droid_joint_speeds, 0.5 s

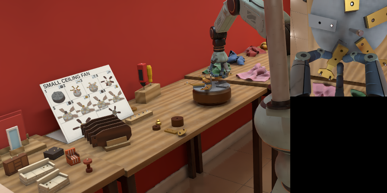R joints 36 61 59 3 57 -21, 524 -392 118, -1 1 -100, 96 -29 -1, 24, tips 0 -25 132, 13 12 130, -13 12 130. Torso joints 314. Base. Camera -505 1228 617, 68 -67 -29, -72 -68 -11

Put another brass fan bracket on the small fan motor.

[-0.04, -0.10, 0.29, -0.11, -0.37, 0.10, 0.93, 0.000, 0.000, 0.000, 0.000, 0.000, 0.000, 0.000, 0.000, 0.000, 0.000, 0.000, 0.000, 0.000]
